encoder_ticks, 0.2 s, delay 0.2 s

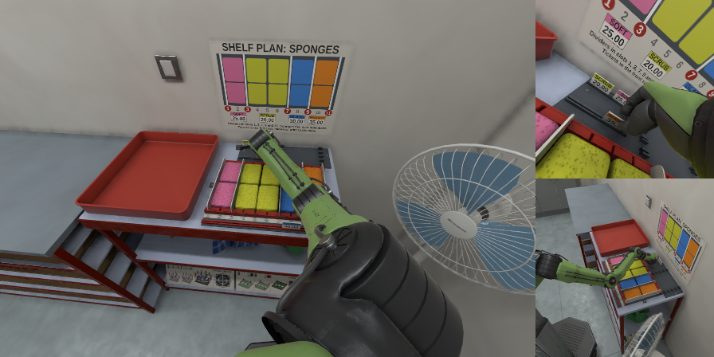R joints 30 39 64 -61 44, 589 -587 37, 11 -19 -98, 57 -79 22, 0, tips 15 40 124, 24 54 125, 6 54 126, -10 40 65. Torso joints 716. Base. Head -49 46. Camera 103 -61 617, 46 -52 -72, -75 -66 0
2385,2489,2777,1355,2552,0,15,40,124,24,54,125,6,54,126,-10,40,65,716,0,0,2048,1493,2568

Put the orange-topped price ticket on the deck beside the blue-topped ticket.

2384,2493,2798,1336,2553,0,16,55,119,22,48,123,5,45,122,-10,40,61,716,0,0,2048,1494,2568
